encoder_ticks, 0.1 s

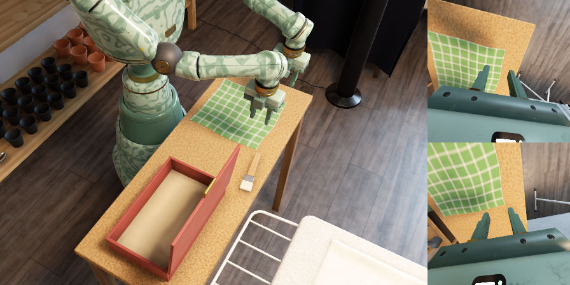R joints 46 -8 -21 56 145 126 68, 530 -86 127, -4 -1 -100, 100 0 -4, 40. L joints 50 5 -41 61 75 -122 -15, 527 109 127, -4 0 -100, 100 0 -4, 40. Torso joints 444. Base. Camera 847 -910 1067, -32 55 -77, 86 51 1
2570,1959,1809,2690,3694,3487,2816,40,2612,2104,1586,2744,2898,658,1872,40,444,0,0,2048

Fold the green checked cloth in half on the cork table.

2570,1966,1799,2717,3687,3512,2809,40,2612,2110,1587,2770,2914,635,1896,40,422,0,0,2048
